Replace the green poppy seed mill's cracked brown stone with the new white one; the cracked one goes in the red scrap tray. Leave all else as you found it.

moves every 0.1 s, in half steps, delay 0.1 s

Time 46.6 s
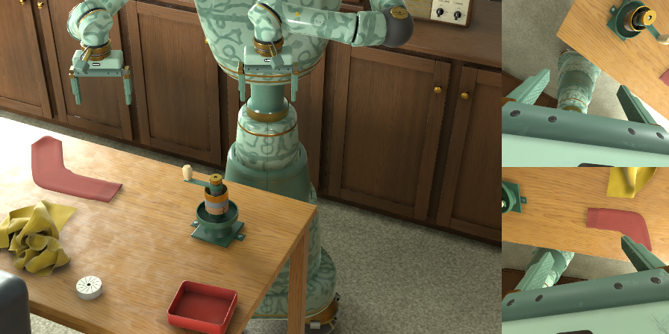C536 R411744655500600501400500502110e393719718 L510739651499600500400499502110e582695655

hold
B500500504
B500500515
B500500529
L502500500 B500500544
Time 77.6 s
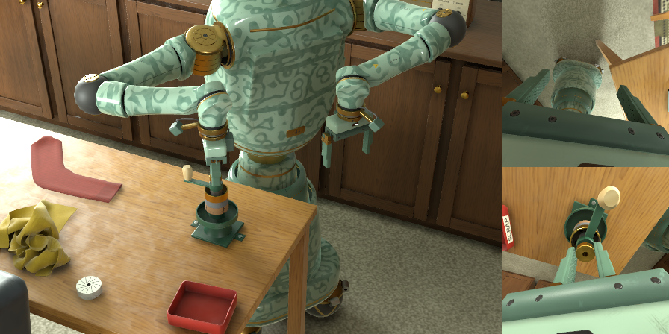C536 R479777619500600500486500599029e410729639 L560784651500600501412500452110e621711686

R500500500500532500500
R500500500498564500500
R500498502498594500500
R500498502500608498500
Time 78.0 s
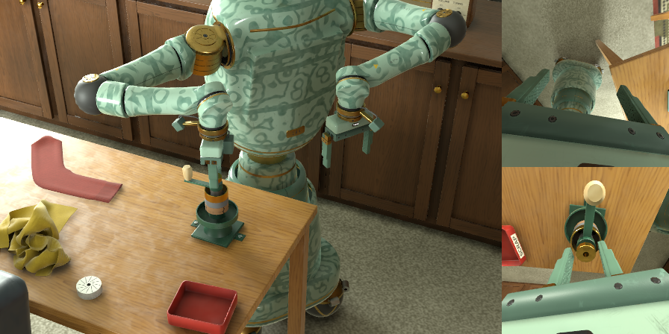C536 R479777619500600500519500598041e410729639 L560784651500600501412500452110e621711686

R500498500500610498500
R500498500500610500500
R500500502500610500500e500492498
R502500502500610500500
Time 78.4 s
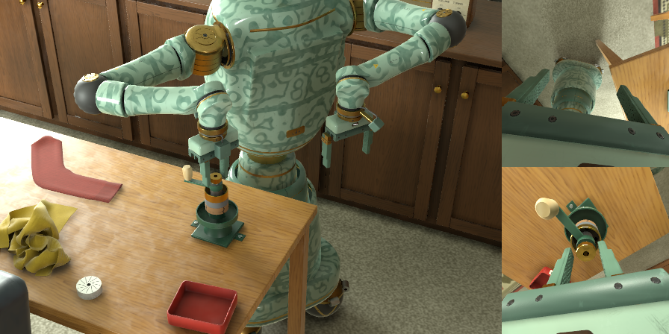C536 R479777619500600500584500555041e410729639 L560784651500600501412500452110e621711686

R500498500500610500500
R500500500500610500500
R500500500500610500500
R500498502500610498500
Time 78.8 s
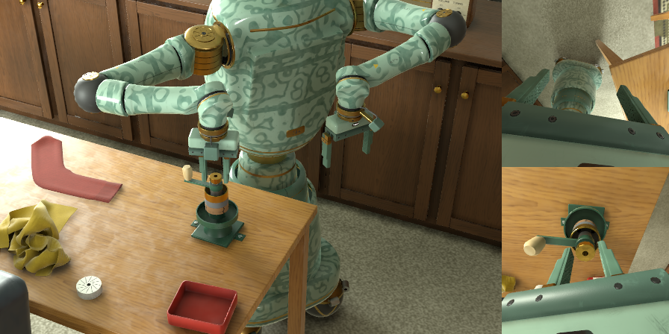C536 R479777619500600500597500478041e410728639 L560784651500600501412500452110e621711686

R500498502500610498500
R500500502500610500500
R500500500500610500500
R500498500500610500500
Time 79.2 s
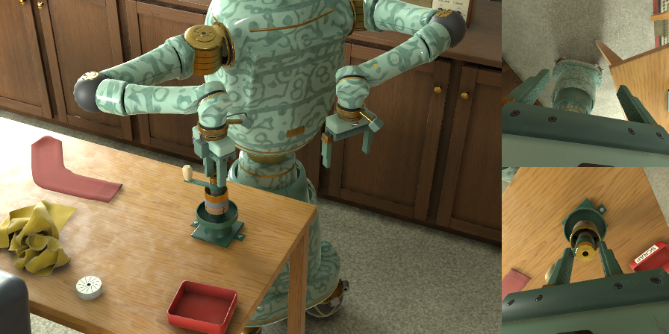C536 R479777619500600500552500414041e410728639 L560784651500600501412500452110e621711686

R500498502500610498500
R500500502500610498500
R500500500500612500500
R500498500502612500500
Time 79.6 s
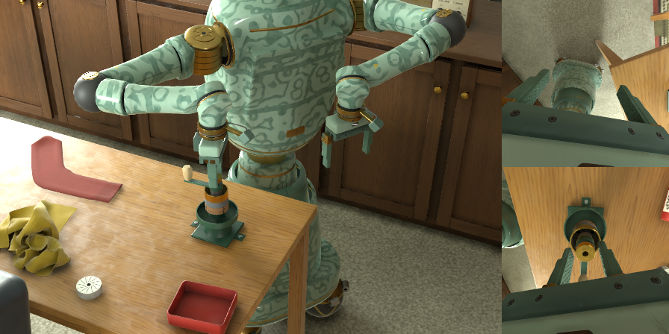C536 R479777619500600500474500403041e410727639 L560784651500600501412500452110e621711686

R500498500500610498500
R500498502500610498500
R500500502500610500500
R500500502500610500500
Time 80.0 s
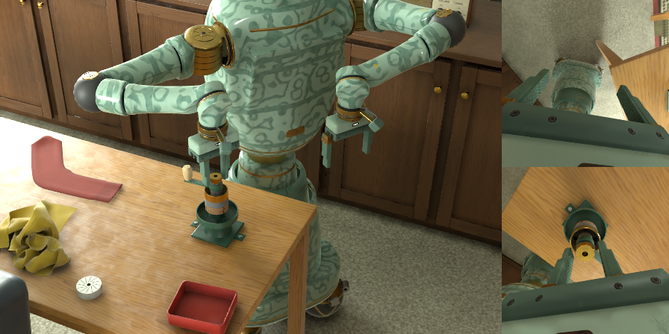C536 R479777619500600500412500452041e410727639 L560784651500600501412500452110e621711686

R500500500500610498500
R500498500500610498500
R500498502500604500500
R500500502500566500500
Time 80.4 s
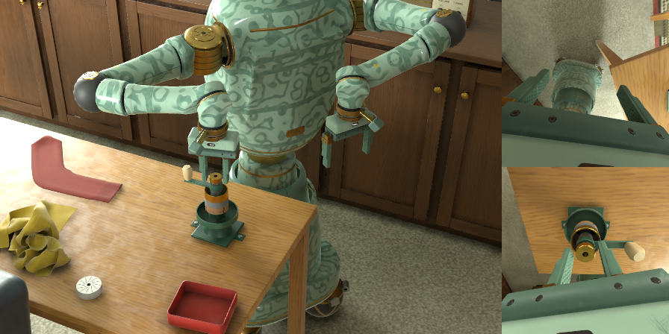C536 R479777619500600500404500529041e410727639 L560784651500600501412500452110e621711686

hold
R500498500500504500500
R500498500500500500476
hold
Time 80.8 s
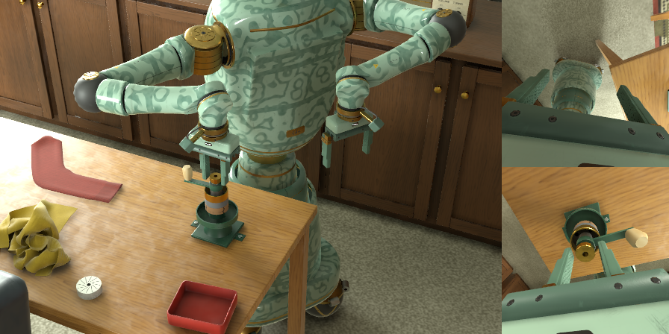C536 R479777619500600500412500548040e410727639 L560784651500600501412500452110e621711686

R500500502
hold
R500500502500492500500
R500500502500454500500
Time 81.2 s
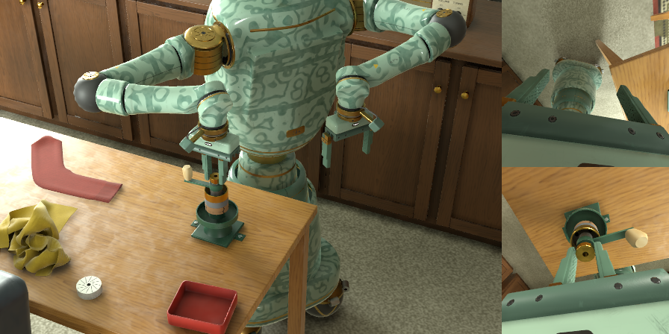C536 R479777619500600500412500547029e410727639 L560784651500600501412500452110e621711686

R500500502500412500500
R500500502500392500500e498496500
R500500502500388500500
R500500502500388502500
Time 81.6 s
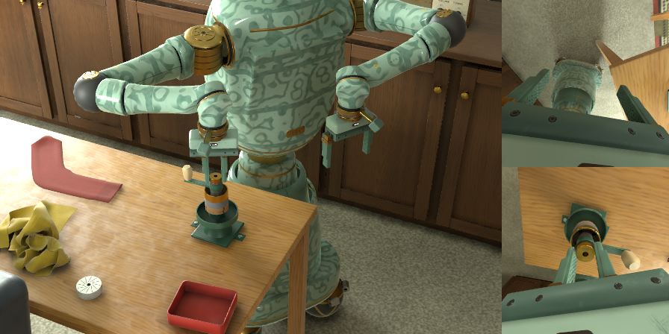C536 R479777619500600500401500487029e410727639 L560784651500600501412500452110e621711686

R500500502500386502500
R498500502500386502500
R498500502500386502500
R498500502500388502500
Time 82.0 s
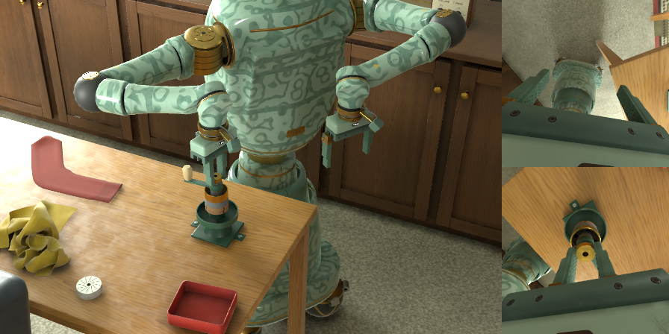C536 R479777619500600500442500418029e410727639 L560784651500600501412500452110e621711686

R498500500498388502500
R498500500498386502500
R498500500498386502500
R498500500498388500500
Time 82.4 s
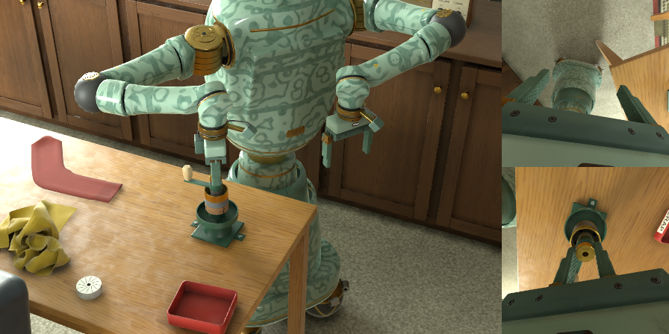C536 R479777619500600501521501402029e410728639 L560784651500600501412500452110e621711686

R498500500498388500500
R498500500498386500500
R498500500498386500500e500494500
R498500500498388500500
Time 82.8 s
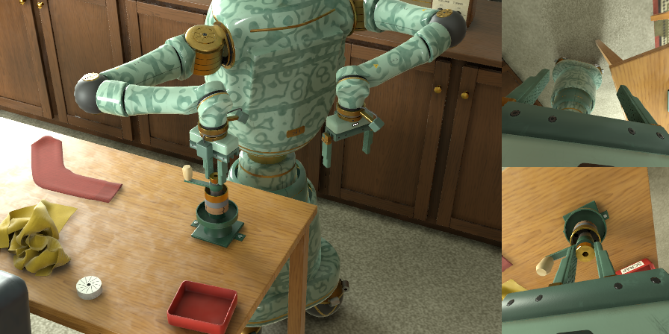C536 R479777619500600501586500449029e410728639 L560784651500600501412500452110e621711686

R498500500498388500500
R498500500498386500500
R500500498498386500500
R500500498498388500500
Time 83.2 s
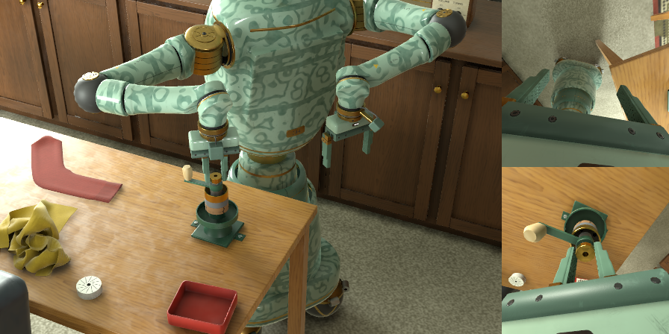C536 R479777619500600501596500528029e410728639 L560784651500600501412500452110e621711686

R500500500498388500500
R500500500498386500500 L500500500
R500500500498386500500
R500500500498388500500
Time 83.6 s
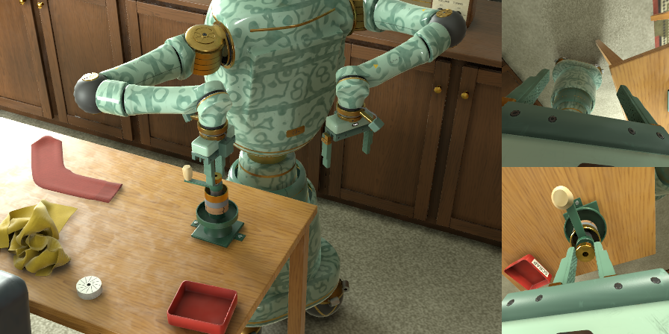C536 R479777619500600500545500589029e410728639 L560784651500600501412500452110e621711686

R500500500498394502500
R500500500498432502500
R500500500498474500500
hold
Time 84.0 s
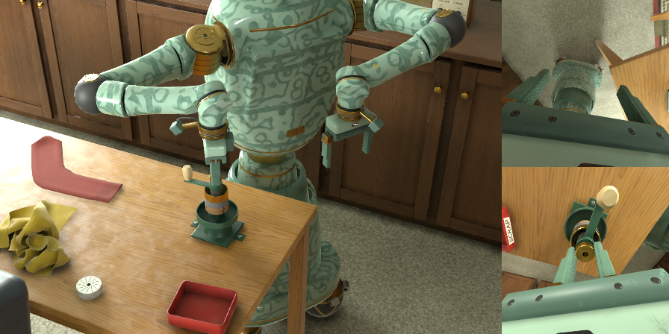C536 R479777619500600500486500599029e410729639 L560784651500600501412500452110e621711686

hold
R500500500500514500512
R500500500500532500500
R500498500498564500500
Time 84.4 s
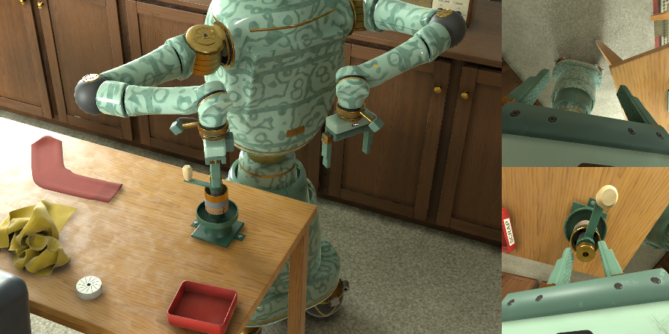C536 R479777619500600501492499600041e410729639 L560784651500600501412500452110e621711686

R500498502498594500500
R500498502500608498500
R500500500500610498500
R500500500500610500500
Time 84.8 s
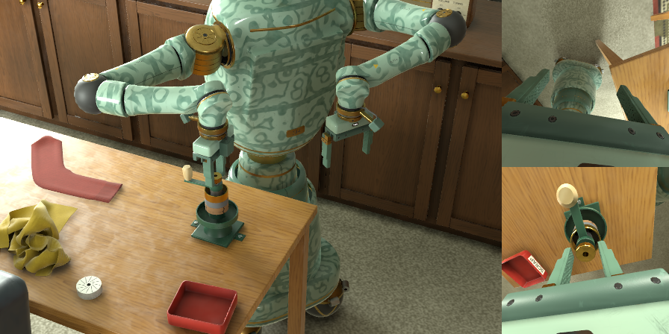C536 R479777619500600500556500583041e410729639 L560784651500600501412500452110e621711686

R502498502500610500500
R502498502500610500500
R500500502500610500500
R500500500500610500500
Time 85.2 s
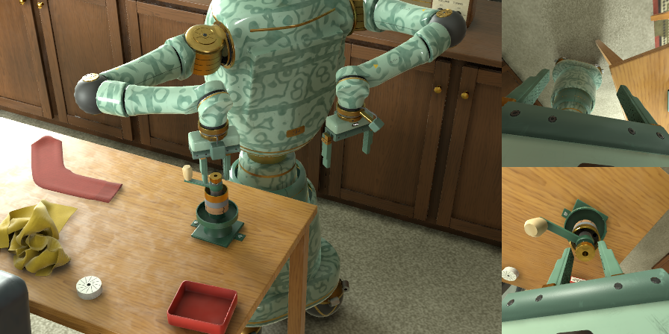C536 R479777619500600500598500518041e410729639 L560784651500600501412500452110e621711686

R500498500500610498500
R500498500500610498500e498490500
R498500502500610500500
R500498502500610500500
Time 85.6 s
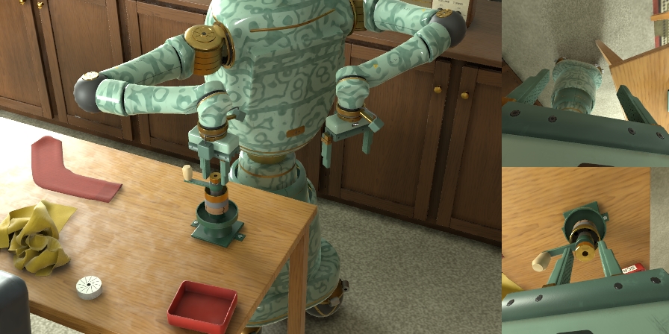C536 R479777619500600500581500441041e410728639 L560784651500600501412500452110e621711686

R500500502500610500500
R500500500500610500500
R500500500500610500500
R500498502500610498500
